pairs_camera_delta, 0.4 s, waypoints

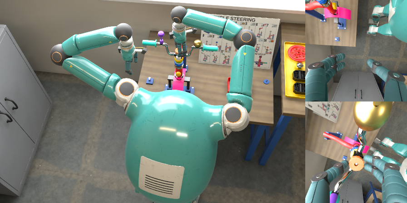R 129 -253 1701, 7 52 85, 28 81 -51, 36, tips 0 -27 145, 12 26 147, -12 26 147. L -96 -165 1619, 9 50 86, -16 86 -48, 53, tips 0 36 146, 12 -34 146, -12 -34 146. Base. Camera 1704, -7 -52 -85

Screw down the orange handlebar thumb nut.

R: position x=+0 y=+1 z=+0 rotation rx=-2.1 ry=-15.5 rz=-25.3 grip=-10 thumb thumb_x=+0 thumb_y=+7 thumb_z=-1 index index_x=+0 index_y=-7 index_z=-1 middle middle_x=+0 middle_y=-6 middle_z=-1 | L: position x=+0 y=+0 z=+0 grip=+1 thumb thumb_x=+0 thumb_y=+0 thumb_z=+0 index index_x=+0 index_y=+0 index_z=+0 middle middle_x=+0 middle_y=+0 middle_z=+0
